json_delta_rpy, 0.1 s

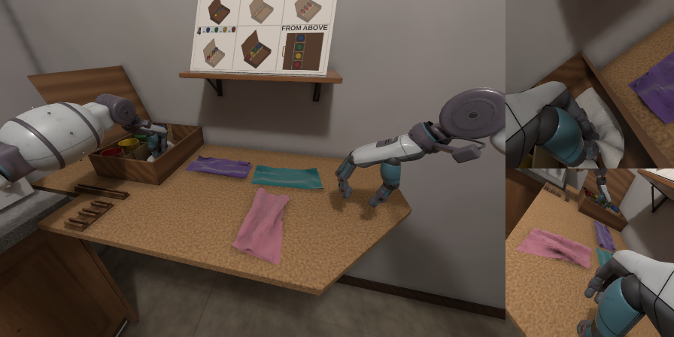R 681 -183 1007, 0 0 -100, 46 89 0, 40, tips 21 28 153, 30 88 155, 6 88 154. L 907 513 934, 1 2 -100, -100 8 -1, 0, tips 20 -44 154, 30 -61 154, 6 -59 154. Base. Head 10 32. Camera 248 15 1326, 84 14 -52, 17 -99 0

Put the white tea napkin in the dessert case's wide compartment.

{"left": {"position": {"x": 0.0, "y": 0.2, "z": -1.4}}}
